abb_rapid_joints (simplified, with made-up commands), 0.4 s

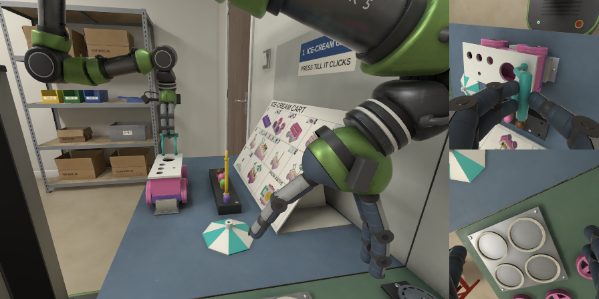R joints 15 47 18 3 -115 5, 552 -342 119, -17 5 -98, 93 -33 -17, 126, tips 0 -75 146, 12 74 147, -12 74 147. L joints -6 -19 121 -12 -103 -85, 334 149 169, 0 -47 -88, -2 88 -47, 8, tips 0 12 145, 12 -13 147, -12 -13 146. Torso joints 794. Base. Camera 399 -541 313, 17 94 -29, 99 -17 1
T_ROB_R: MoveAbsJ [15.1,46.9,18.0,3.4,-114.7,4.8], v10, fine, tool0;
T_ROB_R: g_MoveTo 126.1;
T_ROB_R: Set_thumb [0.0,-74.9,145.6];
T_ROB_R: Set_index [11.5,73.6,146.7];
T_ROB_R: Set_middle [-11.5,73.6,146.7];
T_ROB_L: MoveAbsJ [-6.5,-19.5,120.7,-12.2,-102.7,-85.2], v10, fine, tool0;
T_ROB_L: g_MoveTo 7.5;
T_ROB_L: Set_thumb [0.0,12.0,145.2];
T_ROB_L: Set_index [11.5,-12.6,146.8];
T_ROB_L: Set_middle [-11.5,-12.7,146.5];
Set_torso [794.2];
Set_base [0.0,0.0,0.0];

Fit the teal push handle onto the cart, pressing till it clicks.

T_ROB_L: MoveAbsJ [-6.5,-19.5,120.0,-12.2,-101.9,-85.0], v10, fine, tool0;
T_ROB_L: g_MoveTo 0.0;
T_ROB_L: Set_thumb [0.0,-17.0,127.2];
T_ROB_L: Set_index [11.5,13.0,133.2];
T_ROB_L: Set_middle [-11.5,12.8,133.9];
Set_base [0.1,0.0,0.0];
